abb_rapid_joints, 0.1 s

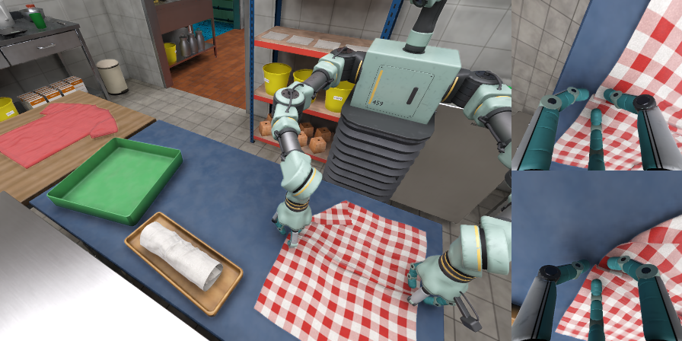R joints 87 15 -95 51 -120 100 96, 645 -141 15, 0 0 -100, 1 100 0, 32, tips 0 -20 147, 24 13 146, -22 12 147. L joints 86 22 -92 54 -122 101 -30, 645 206 15, 0 -1 -100, 86 -51 1, 29, tips 0 21 147, 19 -11 147, -21 -13 146. Torso joints 304. Base. Camera 1029 -55 647, -63 -34 -70, -48 88 1
T_ROB_R: MoveAbsJ [86.8,15.0,-94.9,51.4,-119.8,100.0,96.4], vmax, fine, tool0;
T_ROB_R: g_MoveTo 32.2;
T_ROB_R: Set_thumb [0.0,-20.5,146.6];
T_ROB_R: Set_index [23.6,13.0,146.4];
T_ROB_R: Set_middle [-21.8,12.1,146.7];
T_ROB_L: MoveAbsJ [85.8,22.4,-92.4,54.1,-122.1,101.1,-30.1], vmax, fine, tool0;
T_ROB_L: g_MoveTo 28.8;
T_ROB_L: Set_thumb [0.0,20.9,146.5];
T_ROB_L: Set_index [18.9,-10.9,146.9];
T_ROB_L: Set_middle [-20.8,-13.0,146.2];
Set_torso [303.9];
Set_base [0.0,0.0,0.0];

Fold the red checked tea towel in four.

T_ROB_R: MoveAbsJ [86.5,14.5,-95.0,50.9,-119.8,99.9,96.4], vmax, fine, tool0;
T_ROB_R: g_MoveTo 23.3;
T_ROB_R: Set_thumb [0.0,-15.5,146.6];
T_ROB_R: Set_index [19.6,10.9,146.4];
T_ROB_R: Set_middle [-16.7,10.0,146.6];
T_ROB_L: MoveAbsJ [85.6,22.2,-92.4,54.2,-122.3,101.1,-29.7], vmax, fine, tool0;
T_ROB_L: g_MoveTo 20.0;
T_ROB_L: Set_thumb [0.0,15.9,146.5];
T_ROB_L: Set_index [13.9,-7.9,146.9];
T_ROB_L: Set_middle [-17.8,-10.0,146.2];
